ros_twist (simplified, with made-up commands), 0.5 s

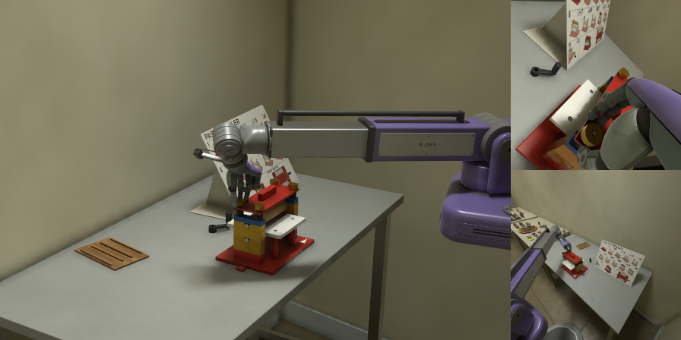R 668 250 1041, 0 0 -100, -6 -100 0, 37, tips 15 21 122, 24 73 123, 7 74 123, -9 31 77, -18 32 69. Base. Camera -28 2099 1800, 31 -89 -32, -94 -34 1

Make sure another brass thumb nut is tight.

twist: {linear: {x: 0.000, y: -0.048, z: 0.061}, angular: {x: 0.00, y: -0.01, z: 0.36}}
gripper: {position: 0.037}
thumb: {thumb_x: 0.000, thumb_y: 0.000, thumb_z: 0.000}
index: {index_x: 0.000, index_y: 0.000, index_z: 0.000}
middle: {middle_x: 0.000, middle_y: 0.000, middle_z: 0.000}
ring: {ring_x: 0.000, ring_y: 0.000, ring_z: 0.000}
little: {little_x: 0.000, little_y: 0.000, little_z: 0.000}
cmd_vel: {linear: {x: 0.000, y: 0.000}, angular: {z: 0.000}}
